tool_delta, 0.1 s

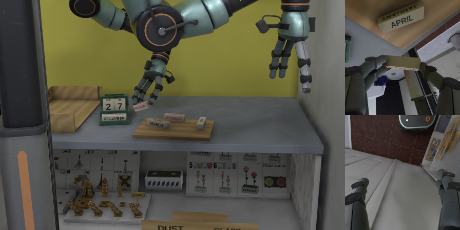R 258 231 1044, 0 100 0, -20 0 98, 126, tips 0 -75 146, 12 74 147, -12 74 147. L -98 413 1545, -32 79 -53, 60 -26 -76, 60, tips 0 39 145, 12 -38 147, -12 -38 147. Base. Camera 519, 0 29 96, 100 1 0

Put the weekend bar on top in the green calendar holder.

R500500500500500500500 L494487490512499536485t500485498i500514498m500511499 B500500500
